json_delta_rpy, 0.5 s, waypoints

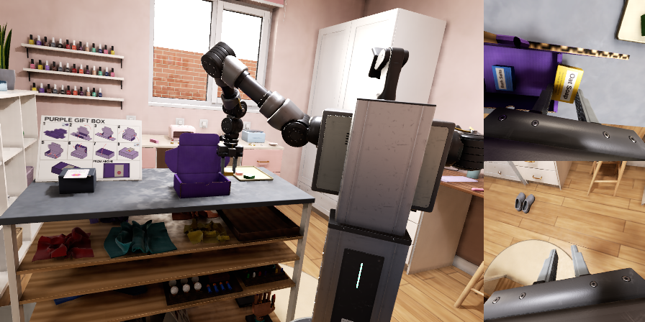R 471 -228 750, 54 -19 -82, -33 -94 1, 26. L 178 565 894, 4 2 -100, 58 -81 1, 41. Base. Camera -996 120 1238, 93 30 -23, 33 -94 9

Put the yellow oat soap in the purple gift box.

{"right": {"position": {"x": 0.1, "y": 0.1, "z": -0.7}, "rotation": {"roll": -0.3, "pitch": 0.0, "yaw": 0.2}, "grip": 0.25}, "left": {"position": {"x": -45.3, "y": 68.9, "z": -40.0}, "rotation": {"roll": 0.9, "pitch": -0.5, "yaw": 7.2}, "grip": 0.30}, "base": {"forward": -0.2, "left": 0.0, "turn_left": 0.0}}
